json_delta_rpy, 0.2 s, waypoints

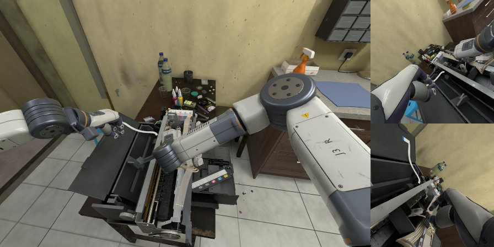R 550 56 935, 34 -19 -92, 92 27 28, 2, tips 15 34 124, 16 59 126, 6 44 75, -10 40 66, -21 39 60. L 507 241 1052, 15 -8 -99, -88 44 -17, 0, tips 14 -42 124, 18 -52 126, 6 -44 70, -10 -40 61, -21 -40 55. Base. Camera 133 1 1452, 74 1 -68, 1 -100 0

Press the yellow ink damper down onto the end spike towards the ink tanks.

{"right": {"position": {"x": 5.2, "y": 0.1, "z": -14.7}, "rotation": {"roll": -0.6, "pitch": -0.4, "yaw": -0.1}, "grip": 0.03, "thumb": {"thumb_x": 0.1, "thumb_y": -0.2, "thumb_z": 0.1}, "index": {"index_x": -0.2, "index_y": 0.2, "index_z": 0.1}, "middle": {"middle_x": -0.1, "middle_y": -0.1, "middle_z": -0.4}, "ring": {"ring_x": -0.1, "ring_y": 0.1, "ring_z": -0.8}, "little": {"little_x": 0.0, "little_y": -0.7, "little_z": -0.2}}, "left": {"position": {"x": -0.3, "y": -0.6, "z": -0.3}, "thumb": {"thumb_x": 0.4, "thumb_y": -1.5, "thumb_z": -1.2}, "index": {"index_x": -0.7, "index_y": 2.7, "index_z": -1.3}, "middle": {"middle_x": 0.0, "middle_y": 0.0, "middle_z": -3.0}, "ring": {"ring_x": 0.0, "ring_y": -0.5, "ring_z": -2.4}, "little": {"little_x": 0.2, "little_y": -0.1, "little_z": -1.2}}, "base": {"forward": 0.0, "left": -0.2, "turn_left": 0.0}}
